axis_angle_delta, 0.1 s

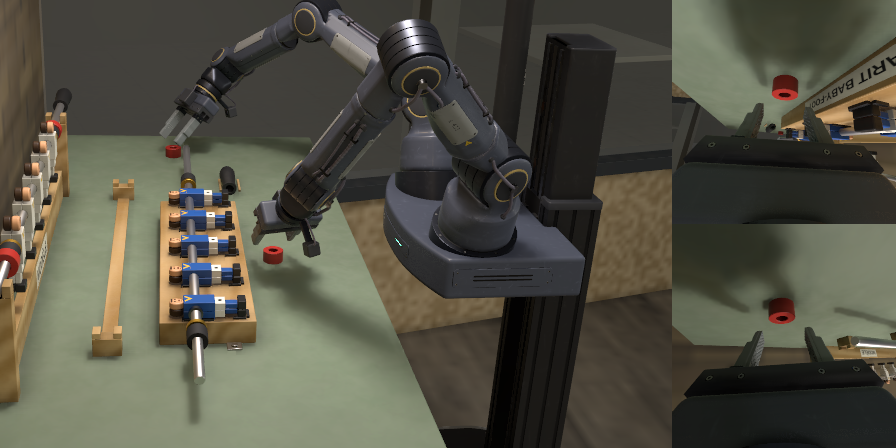R 600 -548 51, 62 35 -71, -49 87 0, 58. L 424 65 51, 18 -68 -71, 97 25 0, 58. Base. Camera 638 1759 779, -18 -91 -38, -98 17 6

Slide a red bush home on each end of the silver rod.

right position: -0.1 0.0 -0.6
left position: 0.0 0.0 -0.6
base: 0.0 0.0 0.0
